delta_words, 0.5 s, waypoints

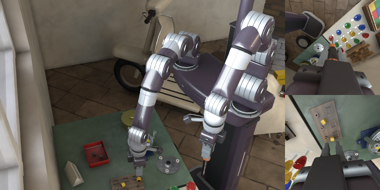R -14 1159 902, 0 100 1, -16 -1 99, 22. L 238 910 792, 0 100 0, -51 0 -86, 30. Base. Camera 1246, 0 63 77, 100 0 0

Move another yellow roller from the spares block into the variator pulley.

R left 2 down 53 cw 2 L right 0 tipaway 0 close 9 B500500500
